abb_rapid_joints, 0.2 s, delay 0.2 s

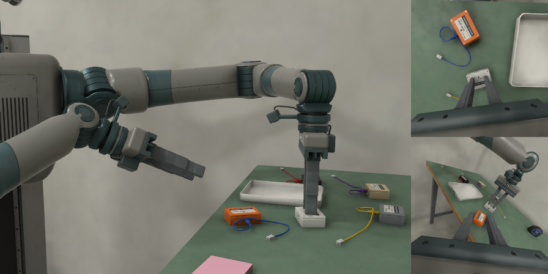R joints 70 -9 -84 118 -150 60 28, 352 377 112, 16 89 -42, 94 -1 34, 39. L joints -37 96 36 103 95 -88 71, 467 603 37, 0 0 -100, -82 58 0, 28. Torso joints 604. Camera 1159 -20 323, -88 46 -15, 46 89 1
T_ROB_R: MoveAbsJ [70.1,-8.8,-83.8,118.5,-150.3,60.0,28.2], vmax, fine, tool0;
T_ROB_R: g_MoveTo 39.0;
T_ROB_L: MoveAbsJ [-36.5,96.5,35.8,102.5,94.6,-87.7,71.0], vmax, fine, tool0;
T_ROB_L: g_MoveTo 28.4;
Set_torso [603.8];

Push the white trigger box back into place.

T_ROB_R: MoveAbsJ [70.2,-8.8,-83.8,118.5,-150.3,60.0,28.2], vmax, fine, tool0;
T_ROB_L: MoveAbsJ [-34.1,94.0,36.3,103.5,94.0,-91.3,74.6], vmax, fine, tool0;
T_ROB_L: g_MoveTo 28.6;
